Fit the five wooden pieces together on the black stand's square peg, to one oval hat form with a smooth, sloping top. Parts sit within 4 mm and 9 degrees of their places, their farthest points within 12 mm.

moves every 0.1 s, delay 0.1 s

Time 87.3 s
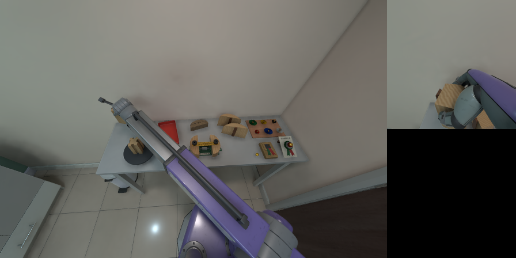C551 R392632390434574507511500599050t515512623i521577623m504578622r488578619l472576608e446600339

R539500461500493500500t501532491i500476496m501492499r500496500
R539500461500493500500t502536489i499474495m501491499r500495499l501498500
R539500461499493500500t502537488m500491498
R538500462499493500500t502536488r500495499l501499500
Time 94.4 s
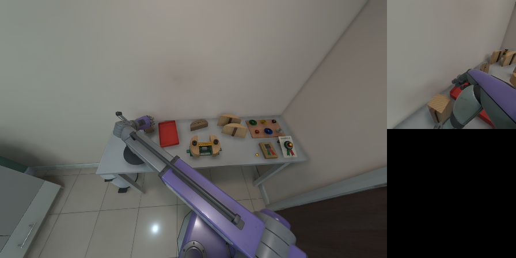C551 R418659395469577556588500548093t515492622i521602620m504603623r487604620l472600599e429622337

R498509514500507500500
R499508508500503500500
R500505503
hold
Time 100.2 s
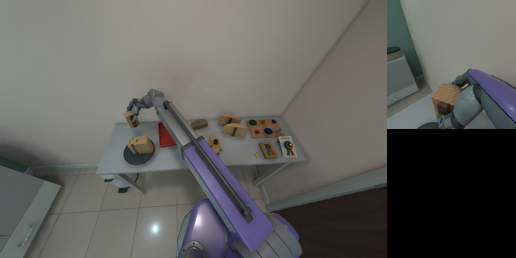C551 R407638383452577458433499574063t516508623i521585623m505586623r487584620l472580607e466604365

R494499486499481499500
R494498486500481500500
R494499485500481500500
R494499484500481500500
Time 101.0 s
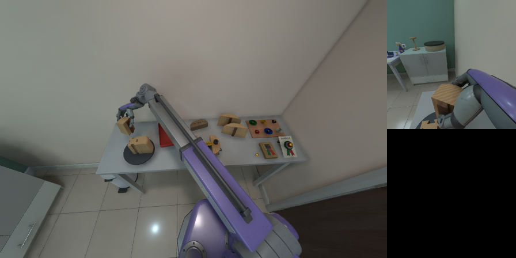C551 R402638370482576438404500527063t516508623i521585623m505586623r487584620l472580607e452604376

R493498483500481500500
R491498479500482500500
R490499476500485500500
R492503478500490500500
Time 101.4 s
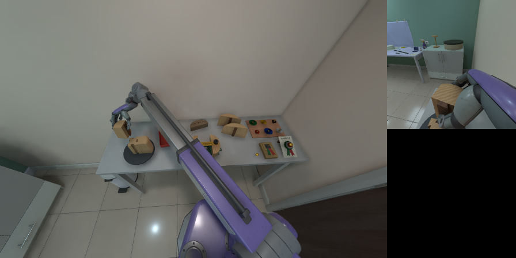C551 R399638362500577436400500500063t516508623i521585623m505586623r487584620l472580607e441604376

R495506485
R499504493
R500502497
hold
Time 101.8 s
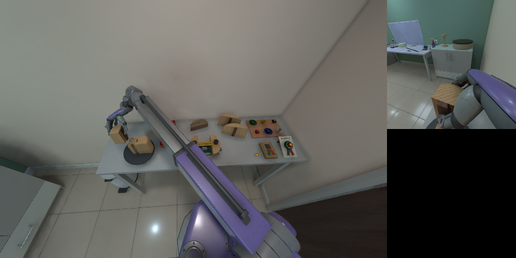C551 R397640357503577436400500494063t516508623i521585623m505586623r487584620l472580607e439606374

hold
hold
R501501499502498499500
R500504498504497499500
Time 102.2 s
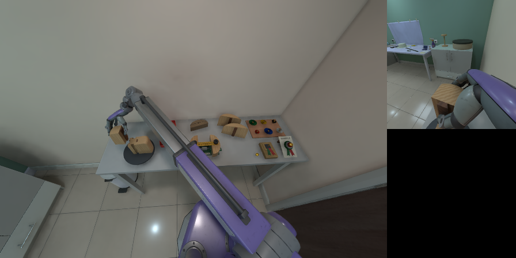C551 R397641357504577436400500494063t516508623i521585623m505586623r487584620l472580607e438606374

R500507497503497500500
R501510498502499500500
R501511499
R501511499
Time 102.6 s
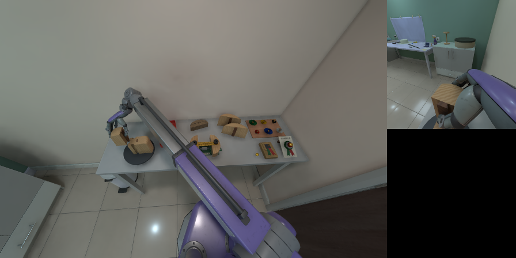C551 R397645356506579440400501491063t516508623i521585623m505586623r487584620l472580607e438609372

R501512500
R501513500
R501518500t498531493i498480499
R501521499
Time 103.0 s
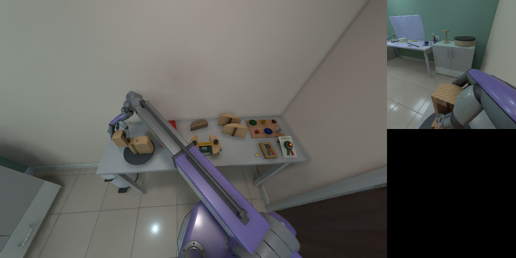C551 R396650356506579440400501491063t518508623i522586623m505586623r487584620l472580607e437614373

R501519500
R501514500
R501508499
Rt496531493m501489499
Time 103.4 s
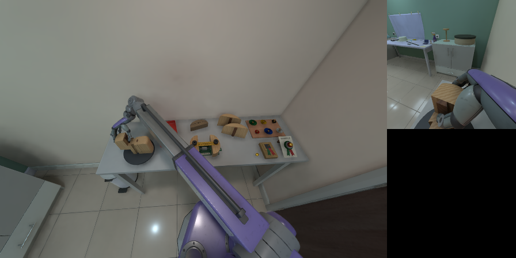C551 R396657356507579440400501491063t517508623i521586623m504586623r487584620l472580607e437619373

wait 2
Rt498516498i500490500m501494499r500498500
R501499500t501500500i501500500m500499500r501500500
Rt500499500i500501500m500501500r500501500l500501500
hold
R502498499t499500500i499501500m500501500r500501500l500502500
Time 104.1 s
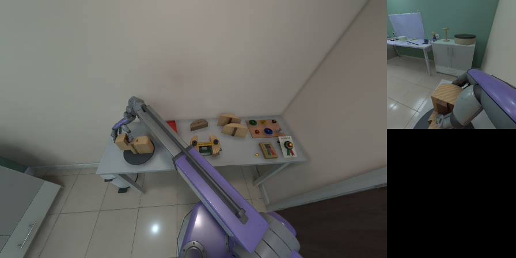C551 R396658356506579440400501491067t517506623i521588623m504588623r487585620l472580607e437619373

R501496499t500499500m500501500r500502500l500502500
R501488501t500495500i500505500m500505500r500505500l500505499
R501478503t499494499i500507499m500508500r500508500l500510497
R500466505t499493499i500508499m500510500r500510500l501511496
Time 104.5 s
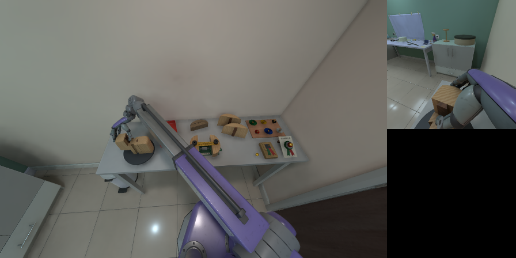C551 R397653357506579440400501491076t517502623i521592622m504593623r487590620l472586605e438615373

R499459505501500500500t498496499m500506500l500508497
R496467502506500501500i500502500m500501500l500506497
R493479497512500501500t499500500
R490489493516501502500
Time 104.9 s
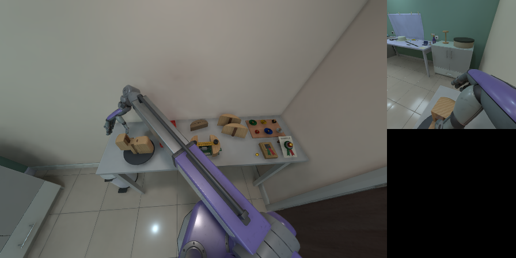C551 R394640358506585447400501491084t515498622i521597621m504597623r487597620l472595602e436601371

R489495492518501502500
R488498492518501502500
R489499492517501502500
R492504493512501502500
